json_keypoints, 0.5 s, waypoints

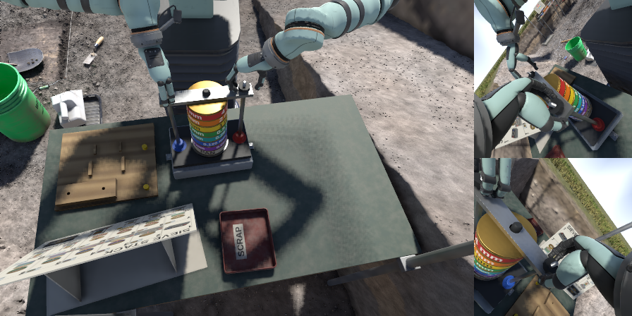R 436 -37 1034, 0 0 -100, 96 26 0, 38, tips 12 14 104, 18 64 106, 3 65 105. L 414 155 1033, 0 -1 -100, 5 100 -1, 41, tips 13 -13 104, 18 -66 105, 3 -66 105. Base. Camera 900 89 1587, -46 6 -89, 4 100 4
{"right": {"points": [436.0, -36.0, 1153.7, 407.5, -44.3, 1033.9, 463.5, -28.9, 1033.6], "thumb": [12.0, 14.3, 104.3], "index": [18.2, 64.5, 105.6], "middle": [3.0, 65.4, 105.3]}, "left": {"points": [414.1, 155.8, 1153.5, 415.7, 185.1, 1033.2, 412.8, 124.4, 1033.7], "thumb": [13.0, -12.6, 104.2], "index": [17.7, -65.9, 105.2], "middle": [3.3, -66.1, 105.3]}, "base": [0.0, 0.0, 0.000]}

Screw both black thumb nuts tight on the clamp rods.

{"right": {"points": [436.6, -40.9, 1154.0, 421.4, -60.9, 1033.9, 452.4, -20.2, 1034.1], "thumb": [13.1, 17.3, 103.8], "index": [17.7, 60.8, 105.0], "middle": [3.0, 63.4, 105.3]}, "left": {"points": [414.5, 154.5, 1153.5, 416.1, 183.9, 1033.3, 413.2, 123.2, 1033.8], "thumb": [13.1, -12.2, 104.2], "index": [17.6, -66.4, 105.2], "middle": [3.3, -66.6, 105.2]}, "base": [-0.1, -0.1, 0.000]}
